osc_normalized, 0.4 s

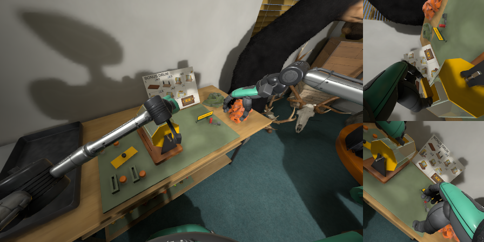R 451 -292 289, 0 0 -100, 86 50 0, 57, tips 15 10 125, 21 83 125, 4 83 125, -13 83 121, -27 86 109. L 528 -4 258, 57 41 -71, -58 81 -1, 28, tips 14 -17 124, 14 -75 125, 6 -45 62, -10 -43 56, -22 -42 51. Base. Head -9 40. Camera 100 -9 604, 73 -13 -68, -16 -99 1

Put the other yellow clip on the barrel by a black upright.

[-0.001, 0.002, 0.001, 0.000, 0.000, 0.000, -0.19, 0.000, 0.000, 0.000, 0.000, 0.000, 0.000, 0.000, 0.000, 0.000, 0.000, 0.000, 0.000, 0.000, 0.000, 0.000, -0.001, 0.002, 0.001, 0.000, 0.000, 0.000, 0.73, 0.000, 0.000, 0.000, 0.000, 0.000, 0.000, 0.000, 0.000, 0.000, 0.000, 0.000, 0.000, 0.000, 0.000, 0.000, -0.056, 0.101, 0.050, 0.000, 0.000]
